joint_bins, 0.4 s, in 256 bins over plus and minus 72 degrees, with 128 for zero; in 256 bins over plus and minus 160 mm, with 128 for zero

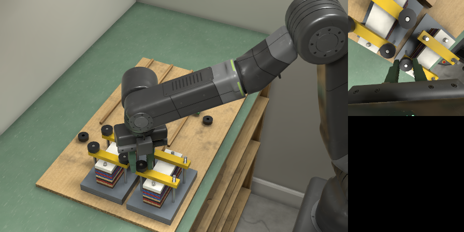R joints -29 33 80 0 68 78, 536 185 125, 0 0 -100, -76 -65 0, 28. Torso joints 412. Base. Camera 153 911 1008, 29 -69 -66, -91 -41 3

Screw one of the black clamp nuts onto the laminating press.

128 128 128 128 128 220 38 128 128 128 128
